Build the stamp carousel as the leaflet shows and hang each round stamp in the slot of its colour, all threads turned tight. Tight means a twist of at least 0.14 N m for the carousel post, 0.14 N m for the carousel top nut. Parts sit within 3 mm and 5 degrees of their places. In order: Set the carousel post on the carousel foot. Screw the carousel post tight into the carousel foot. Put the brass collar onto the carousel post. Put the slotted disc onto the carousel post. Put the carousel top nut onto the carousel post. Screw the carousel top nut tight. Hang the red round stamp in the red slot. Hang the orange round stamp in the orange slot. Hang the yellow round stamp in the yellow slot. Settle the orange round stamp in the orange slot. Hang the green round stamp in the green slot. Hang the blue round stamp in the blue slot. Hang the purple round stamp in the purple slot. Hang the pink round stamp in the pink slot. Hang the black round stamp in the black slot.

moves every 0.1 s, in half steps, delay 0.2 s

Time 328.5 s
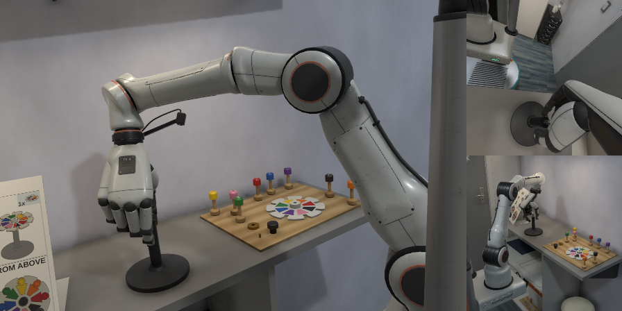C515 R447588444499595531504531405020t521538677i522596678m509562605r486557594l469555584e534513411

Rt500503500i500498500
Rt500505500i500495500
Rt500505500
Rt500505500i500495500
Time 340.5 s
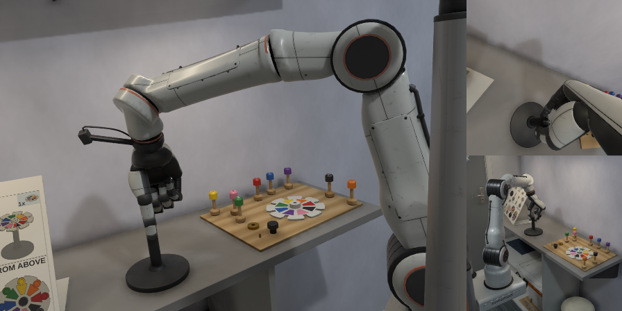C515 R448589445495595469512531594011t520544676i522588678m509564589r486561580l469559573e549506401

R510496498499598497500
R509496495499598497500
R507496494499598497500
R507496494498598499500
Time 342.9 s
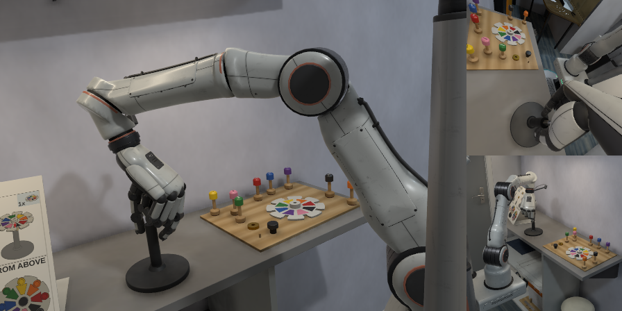C515 R448589445469595499595531502017t521540677i522593678m509564589r486561580l469559573e535512406

R499498508503402499500m500497507r500498508l501498507
R497496507502402501500m500498506r500499507
R495496507502400501500i499500500r500501505l500501504
R496496505502402501500r500500503l500500502
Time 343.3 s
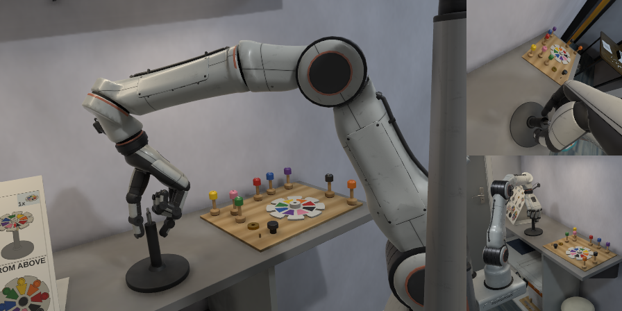C515 R448589445481595475560531573018t521538677i522595678m509560599r486557590l469556581e542508402

R494496504502402501500m500501503l501500502
R494496504501402503500l501498502
R493498501501404503500r500500501l501499501
R494498499501406503500m500502502l500499501
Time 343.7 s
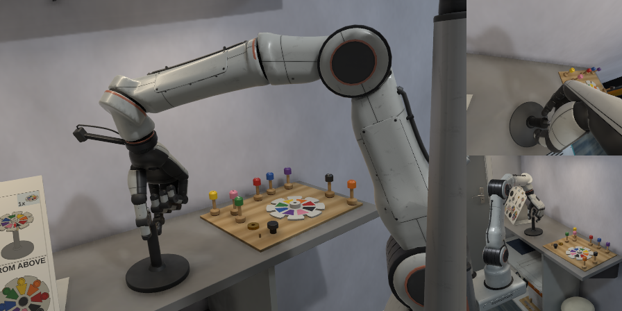C515 R447588446503595469494532595019t521538677i521596678m509560603r486557593l470556584e549506401

R495496498499412502500
R495496498498418504500
R497498497498420504500
R498498495498420504500
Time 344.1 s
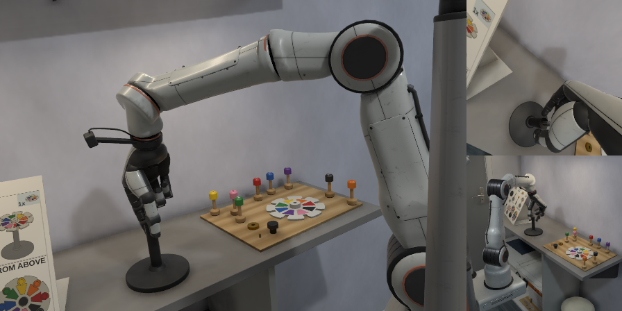C515 R447588446521595476441532574020t521538677i521596678m509562605r486557594l469555584e552505402

R499498493498422504500
R499498493498422504500
R500498491497422501500
R501498492497422501500
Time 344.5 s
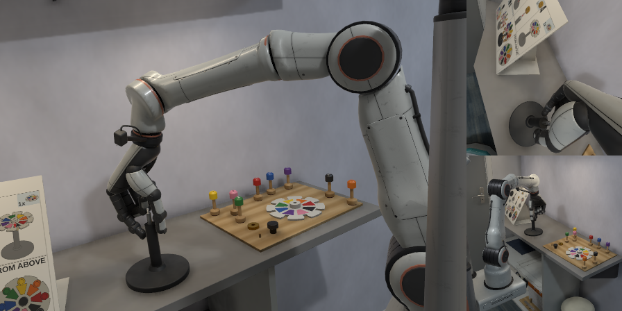C515 R446588445531595495407531518020t521538677i521596678m509562605r486557594l469555584e550506403

R503500493497422501500
R505498493497420501500
R505498493496420500500
R505498493496416498500
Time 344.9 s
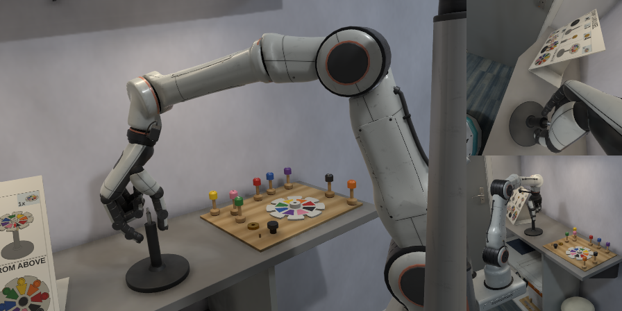C515 R446588444528595514413531462020t521538677i521596678m509562605r486557594l469555584e546508406

R508500492496416498500
R510500493497416497500
R511500496499414497500
R510500498499418497500
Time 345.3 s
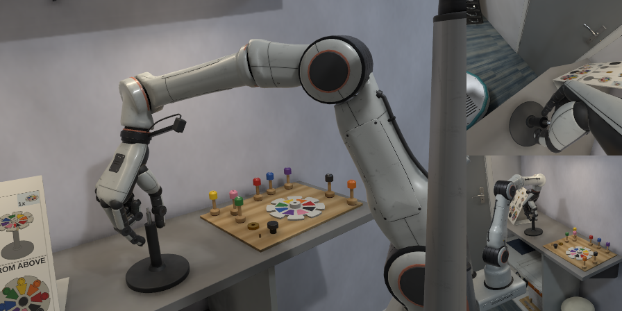C515 R447588444514595528454531417020t521538677i521596678m509562605r486557594l469555584e540511410

R509498500497432497500
R506498501497456497500
R503500499500480496500
hold
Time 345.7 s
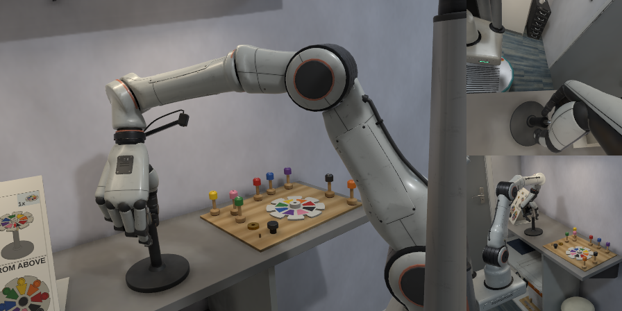C515 R447588444499595531499531405020t521538677i521596678m509562605r486557594l469555584e535513411

R503500499
hold
hold
Rt500502500i500498500
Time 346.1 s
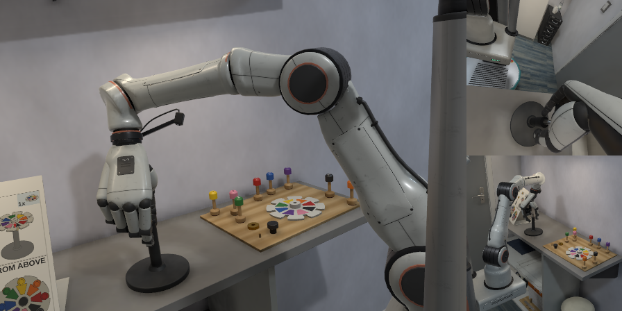C515 R447589444499595531504531405020t521538677i521596678m509562605r486557594l469555584e534513411

Rt500506500i500495500
hold
Rt500505500i500495500
Rt500505500i500495500
Rt500501500i501494500
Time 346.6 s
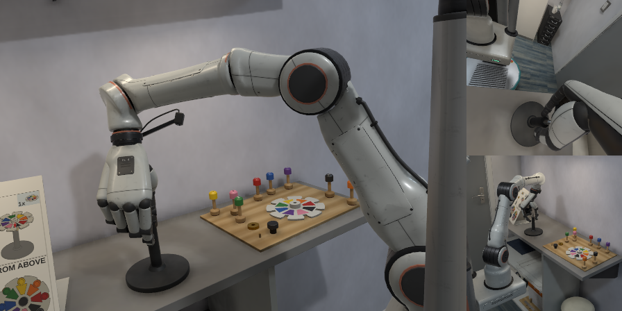C515 R447589444499595531504531405012t521544677i521591678m509562605r486557594l469555584e534513411

Rt500503499i500496499r500500499
Rt501507498i501493498m500500497r500500497l501501497
Rt501511497i501491497m500499495r500500496l501501496
R500498500499516502500t501510497m500500495r500500496
R498496499499538502500t501511497i502489497m500500495r500500496l501501496
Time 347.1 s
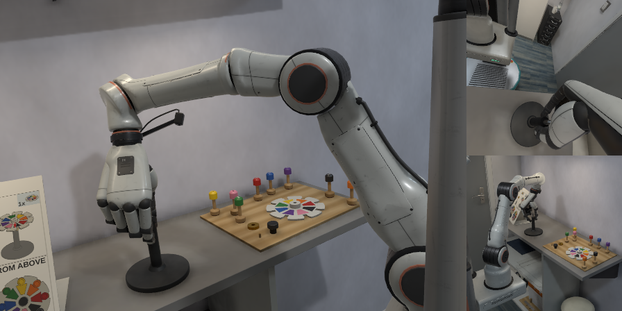C515 R447589444500595531502531405009t521545677i522589678m509562602r486557590l470556581e534513411

R496496498500562500500m500500495r500500496
R494496499502580501500m500500496r500501496l501501497
R495496502501588503500i501490497m500500496r500501496l500501497
R496496505503588503500m500500496r500501496l500501497
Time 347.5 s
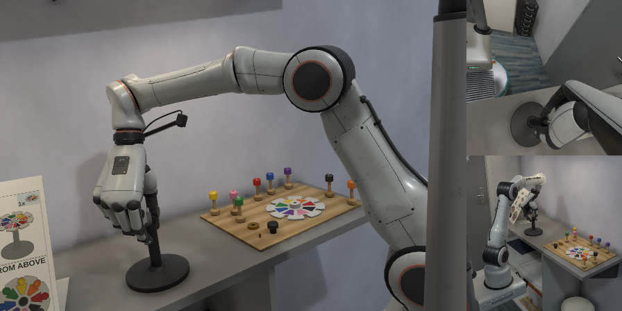C515 R447589444514595528463531413009t522545677i522588678m509562597r486557586l470557578e537512411

R498496505503584503500
R498494505502582505500m500500496r499501497l500501497
R499494508502582505500
R499494508503582503500m500501497r499502498
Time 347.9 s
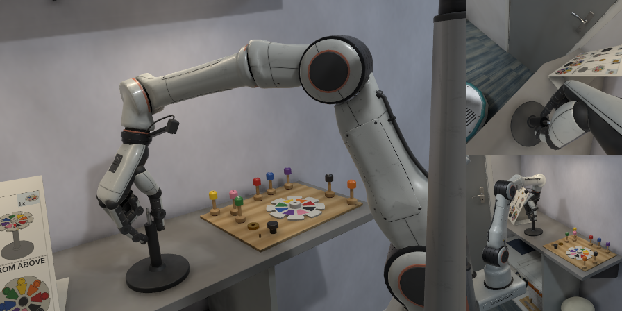C515 R446589444529595514417532455010t522544677i522588678m510562592r486558582l470558574e544509408

R501494507504580502500
R501494507504578502500
R502494510504578502500m500501499r500502499
R503494508504578502500
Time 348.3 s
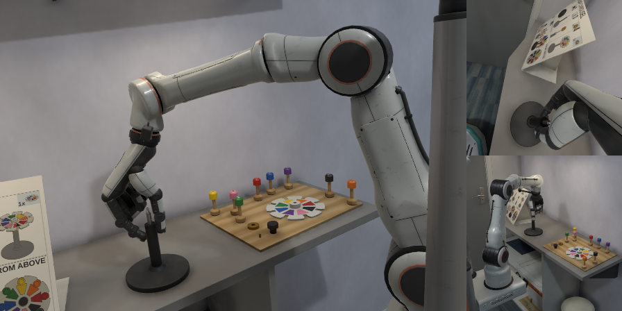C515 R446589445531595492407532520010t522544677i522587678m510563589r486560580l469559573e550506404

R505494509504578502500
R505494509504580500500
R506494507503580499500
R509494504503582499500
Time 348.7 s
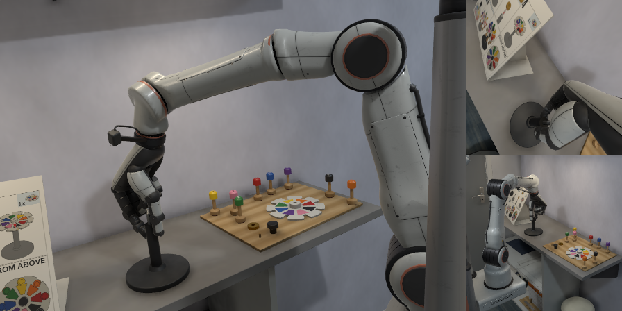C515 R447589446522595478430531564011t521543677i522587677m510564589r486561580l469559573e553505401

R509494504503580499500i501493498
R508494501502570496500
R504496500502550496500
R503496499501526498500
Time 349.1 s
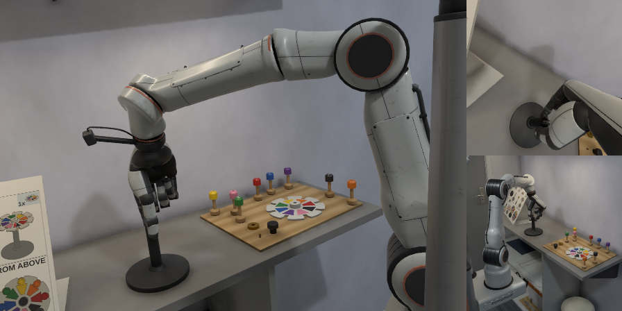C515 R447589445505595470479531593011t521544677i522587678m510564589r486561580l469559573e552505400

hold
R502496501499500497500t505512497
hold
Rt505516496i501489497m499500501
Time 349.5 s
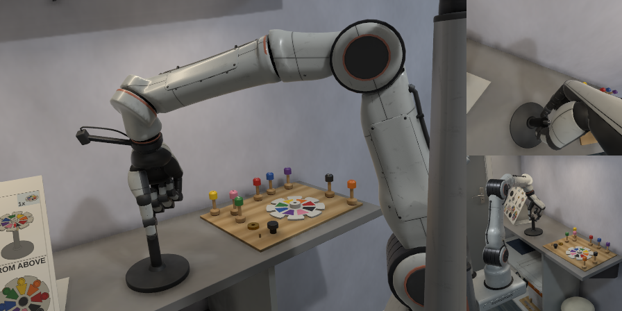C515 R447589445502595470490530595011t519544677i522587678m510564589r486561580l469559573e551505400

Rt506524493i503482495m499500502l500500501
Rt506528491i503479493m500500501
R504496500498506499500t507528491i504478493l501500500
R504496500498512499500l501500499
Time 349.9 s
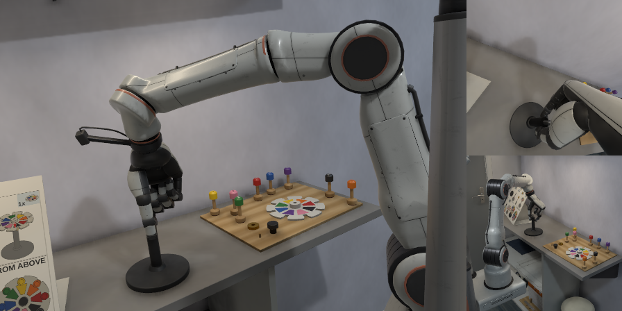C515 R447589445502595470490530595009t520545677i522587678m509564590r486561580l469559573e551506400

R504496500498516499500
R505496498498522499500t507527491m500500499
R503496499498524499500
R503496499498524499500
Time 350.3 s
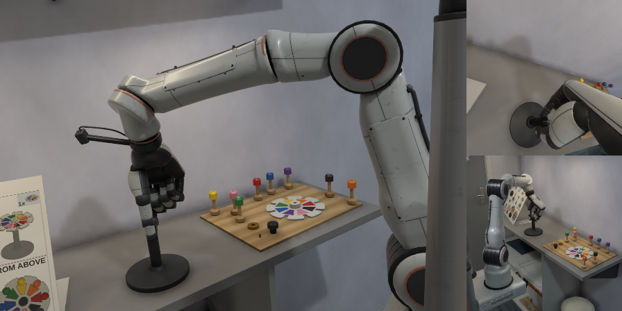C515 R448589445499595470502530595009t520545677i523587678m510564589r486561580l469559572e550506400

R504496500498524499500
R504496500498524499500
R505496498498524499500
R505496498498526499500t510526491i502478492
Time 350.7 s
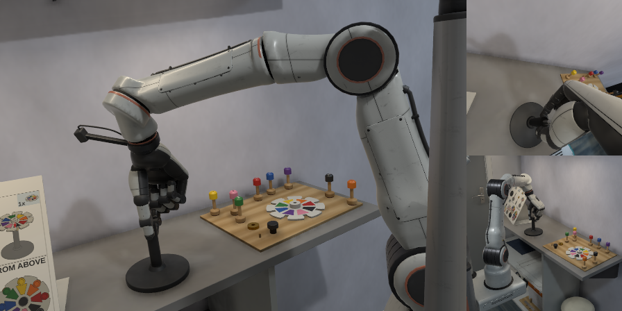C515 R448589445493595471519530594009t518545676i523587678m510564589r486561580l469559572e548506401

R505496498496526498500
R505496498496524498500
R505496498498524499500t512526491
R505496498498524499500
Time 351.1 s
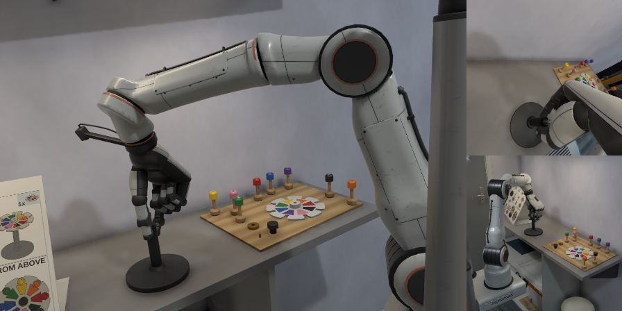C515 R448589445487595472536530588009t518545676i523587678m510564589r486561580l469559572e546507401

R505496498496526498500
R503496497496524498500
R503496499498520499500
R503496499498514499500
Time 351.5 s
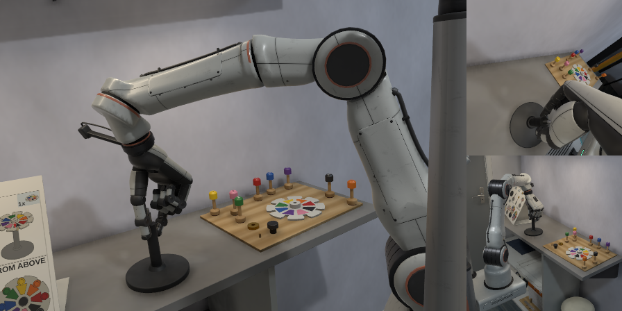C515 R448589445483595475551530580009t518545676i523587678m510564589r486561580l469559572e544508402

Rt514527491i503479493
hold
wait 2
R503496499497504501500
R503496499497508501500
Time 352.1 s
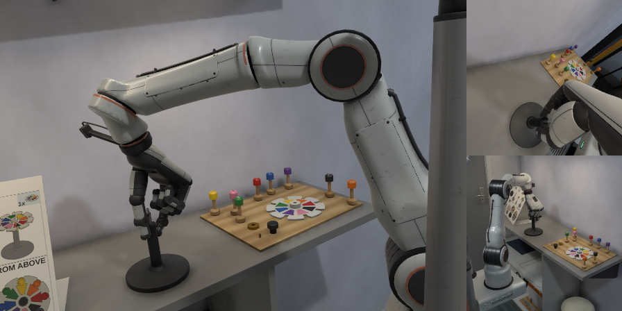C515 R448589445482596476556530578009t518546676i523587678m510564589r486561580l469559572e543508402

R503496499497510501500t516527491i502479493
R503496499497512501500
R503496499497512501500
hold
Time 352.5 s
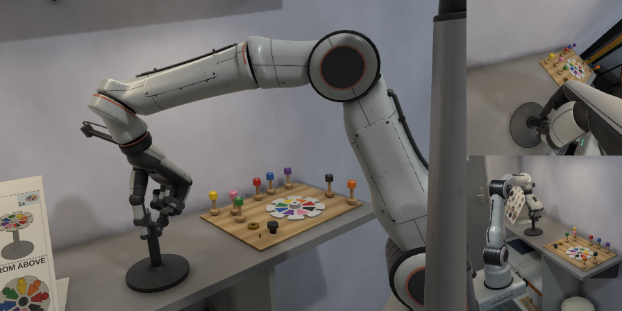C515 R448589445481595477559530575009t518546676i523587678m510564589r486561580l469559572e543508402

R501498503498504499500
hold
hold
Rt511520494i502482494
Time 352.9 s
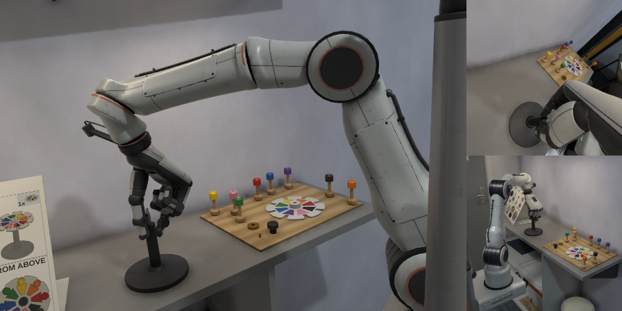C515 R448589444480595477562530572009t521545677i522586678m510564589r486561580l469559572e542508402

Rt510517495i500492498m500500501
Rt507495502i498517504m500498504r500499502l500500501
Rt501468504i497537504m499498510l501499502
Rt497446500i498550500m499501510r500499507l501498507
Rt496451497i500534497m499500512r500497511l501497509
Rt499471495i502519496l501497508
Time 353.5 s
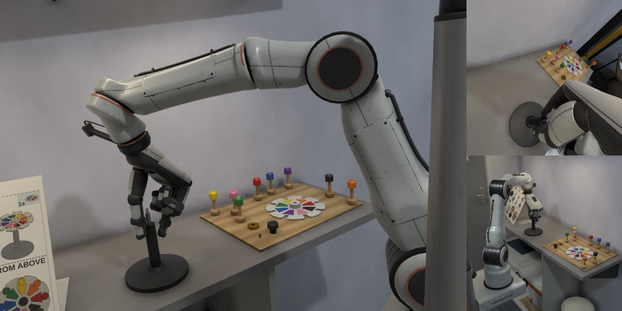C515 R448588445480595477563530572056t522515681i519623682m509562598r486560583l469558575e542508402

Rt501488497i502513497m500499505r500498506l500500504
Ri501510497l500500503
Rt500497499r500500502
hold
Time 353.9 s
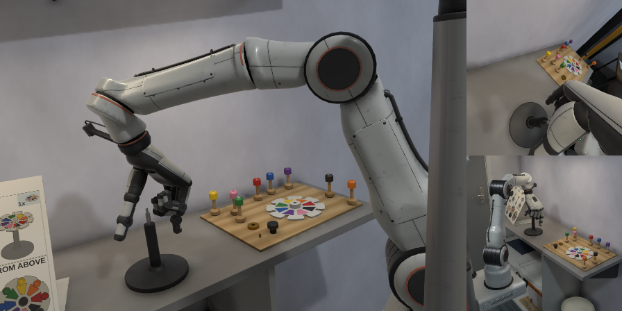C515 R448589445480595477563531572096t522486676i521645677m509562605r486557593l470556583e542509402

hold
hold
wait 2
R504482500t500508502i500491502
R505464502t500513502i500485502
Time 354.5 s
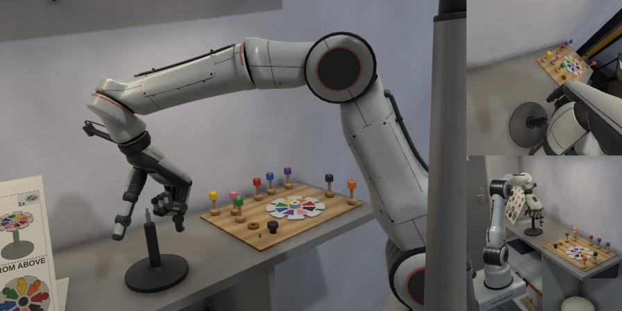C515 R448589445480595477563531572100t522484675i521648676m509562605r486557594l469555585e542509402

R514448508502496501500t500516501i500483501
R525440518503494499500t500511500i500487500
R547442533506490496500t499509499i500488500
R562454549509486495500t500511500i500487500
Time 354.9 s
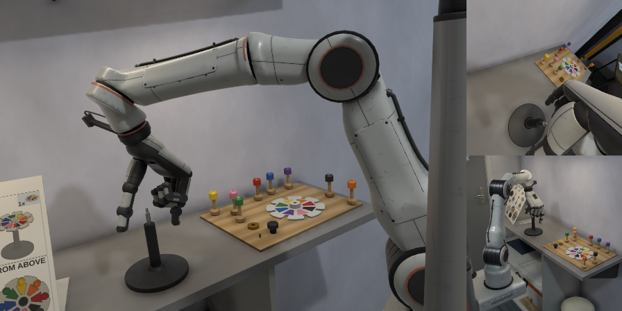C515 R450580446480595478561530573076t522499677i521631678m509562605r486557594l469555585e545507402

R572470555510484493500t500512500i500487500
R578482560512482492500t500512500i500488492
R578492560512482492500t500510499i501488484
R580496561512484492500t500509494i502489480
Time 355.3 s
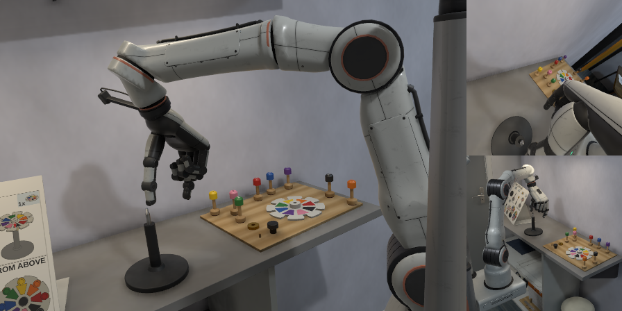C515 R466572459487598482552522583051t522514677i521612676m509562605r486557594l469555585e556504400

R578500560512484492500t500509488i502490487
R580504561514482493500t501509484i501497494
R579508559514482493500t500504490i500497499
R579514559514484493500t501505490i500498500
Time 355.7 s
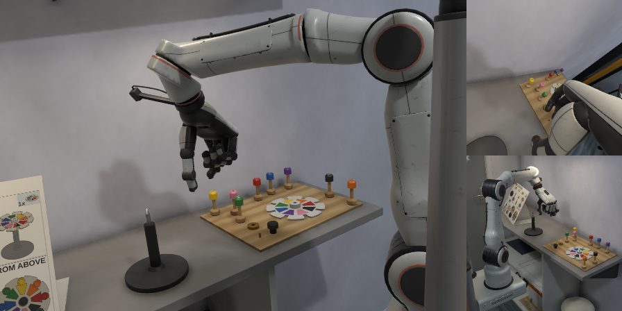C515 R483572473493599489541513590032t522527665i524598656m509562605r486557594l469555585e567503396

R577526558514484493500t501504494
R571538553511486494500t501504495
R556554542511488496500t501503499
R537570529508492497500t500503500
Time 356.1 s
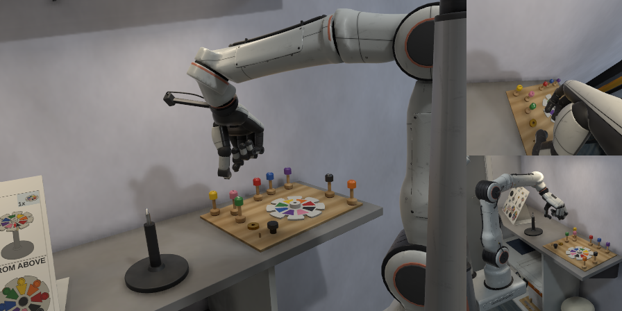C515 R498576484498600496530505595026t523532655i524597657m509562605r486557594l469555585e575503391

R519582512t500503500
R505590502
R500584500503500499500
R500568500
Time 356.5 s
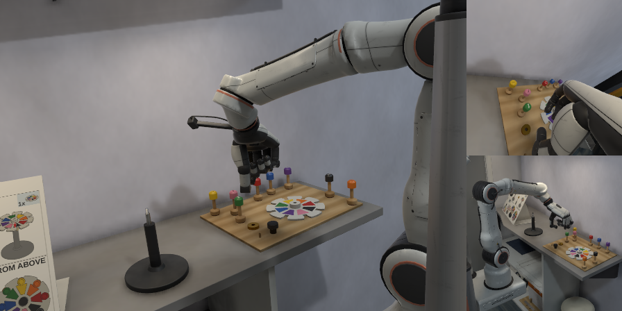C515 R505595490500600499526501597022t523536655i524597657m509562605r486557594l469555585e575503391

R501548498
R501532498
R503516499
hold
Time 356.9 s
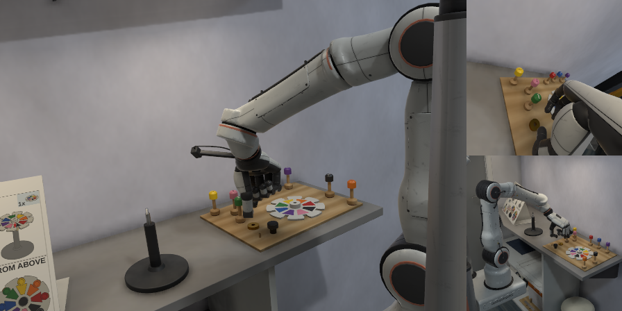C515 R504606490500600500526500597022t523536655i524597657m509562605r486557594l469555585e572503393

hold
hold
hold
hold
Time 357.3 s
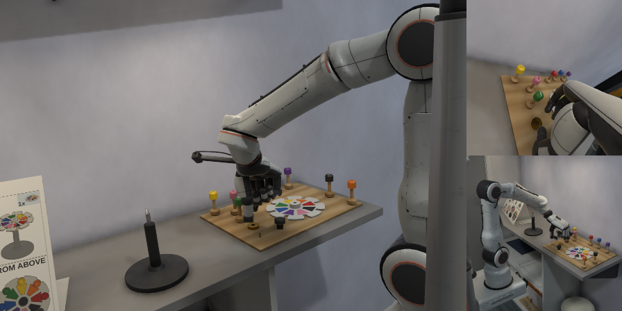C515 R505607490500600500526500597022t523536655i524597657m509562605r486557594l469555585e572503394

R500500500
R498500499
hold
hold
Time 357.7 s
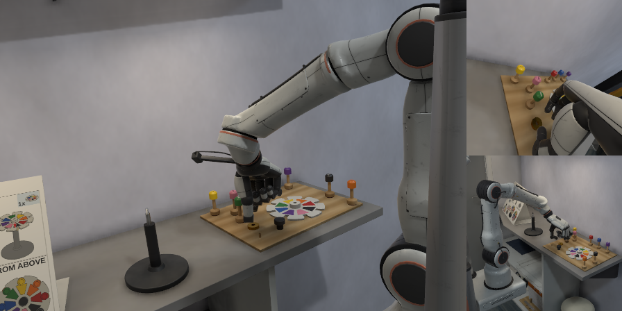C515 R504607490500600500526500597022t523536655i524597657m509562605r486557594l469555585e571503394

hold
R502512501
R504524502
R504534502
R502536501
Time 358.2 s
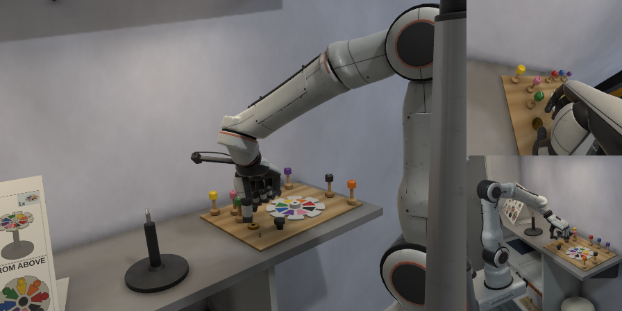C515 R504610490500600500526500597022t523536655i524597657m509562605r486557594l469555585e570503395

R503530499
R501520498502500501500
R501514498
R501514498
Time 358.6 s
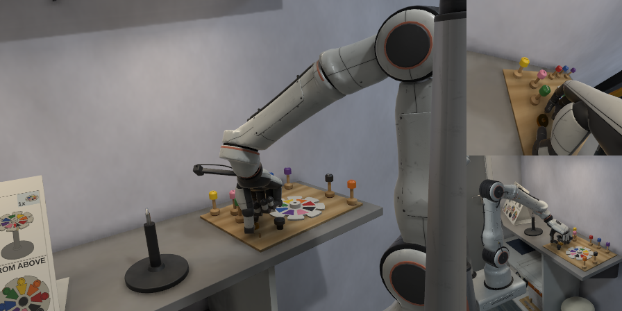C515 R505616490500600500526500597022t523536655i524597656m509562605r486557594l469555585e568503396

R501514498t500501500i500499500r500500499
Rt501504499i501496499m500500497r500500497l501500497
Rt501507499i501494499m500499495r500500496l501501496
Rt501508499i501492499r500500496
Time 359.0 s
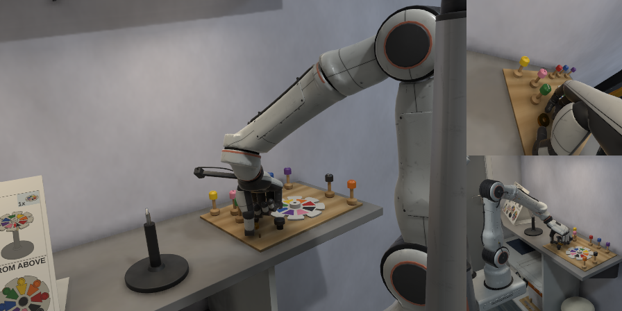C515 R505616490500600501526499597022t523536654i524597655m509562605r486557594l469555585e568503397

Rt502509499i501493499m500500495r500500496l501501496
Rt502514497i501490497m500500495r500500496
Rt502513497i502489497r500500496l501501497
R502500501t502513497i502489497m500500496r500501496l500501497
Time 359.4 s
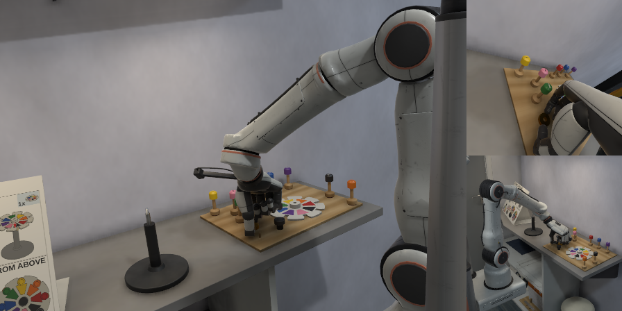C515 R504617490500600500526500597012t524543652i525589653m509561598r486557587l470557579e568503397

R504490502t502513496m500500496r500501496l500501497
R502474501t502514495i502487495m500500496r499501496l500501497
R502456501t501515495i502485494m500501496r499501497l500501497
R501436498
